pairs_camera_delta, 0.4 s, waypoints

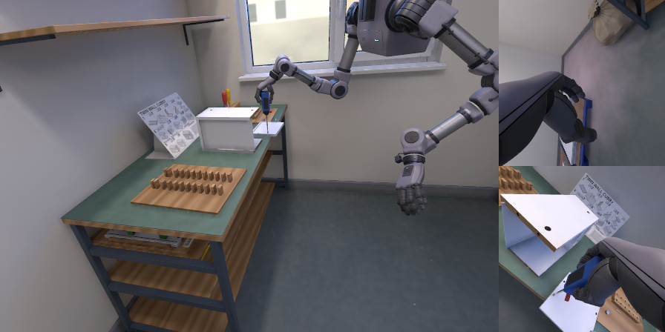R 89 -355 1519, 10 87 47, -99 3 16, 36, tips 10 21 124, 23 70 125, 5 73 125, -13 75 122, -32 67 110. L 554 132 905, 43 90 -2, 84 -39 39, 65, tips 15 -6 124, 24 -87 125, 5 -87 125, -14 -86 122, -36 -87 109. Base. Camera 1417, -11 -88 -47

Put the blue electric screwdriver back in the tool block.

R: position x=-3 y=-18 z=-9 rotation rx=+0.0 ry=+0.2 rz=+0.0 grip=-15 thumb thumb_x=+5 thumb_y=+40 thumb_z=-15 index index_x=-2 index_y=-21 index_z=-6 middle middle_x=+0 middle_y=-13 middle_z=-4 ring ring_x=+0 ring_y=-4 ring_z=-1 little little_x=+0 little_y=+0 little_z=+0 | L: position x=+0 y=+0 z=+0 grip=-1 thumb thumb_x=+0 thumb_y=+0 thumb_z=+0 index index_x=+0 index_y=+0 index_z=+0 middle middle_x=+0 middle_y=+0 middle_z=+0 ring ring_x=+0 ring_y=+0 ring_z=+0 little little_x=-1 little_y=+0 little_z=-1
